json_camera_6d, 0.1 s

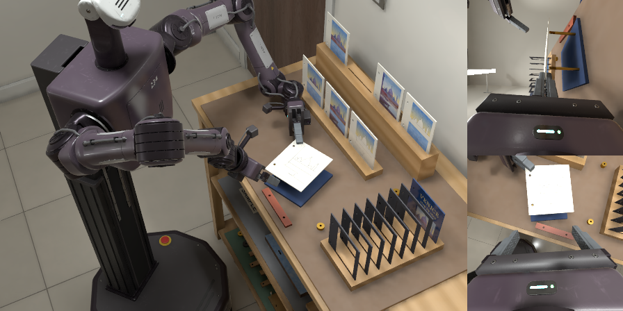R 70 47 1760, 49 27 83, 72 42 -56, 110. L 199 -42 1918, 5 77 -64, 8 63 77, 2. Base. Camera 1498, -6 -67 -74
{"right": {"position": [0.070, 0.047, 1.760], "rotation": [0.498, -0.867, -0.012, 0.716, 0.419, -0.558], "gripper": 0.110}, "left": {"position": [0.199, -0.042, 1.918], "rotation": [-0.995, 0.091, 0.034, 0.085, 0.634, 0.769], "gripper": 0.002}, "base": [0.000, 0.000, 0.000]}

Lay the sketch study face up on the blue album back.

{"right": {"position": [0.070, 0.047, 1.760], "rotation": [0.498, -0.867, -0.012, 0.716, 0.419, -0.558], "gripper": 0.110}, "left": {"position": [0.199, -0.036, 1.924], "rotation": [-0.997, 0.076, 0.017, 0.061, 0.624, 0.779], "gripper": 0.000}, "base": [0.000, 0.000, 0.000]}
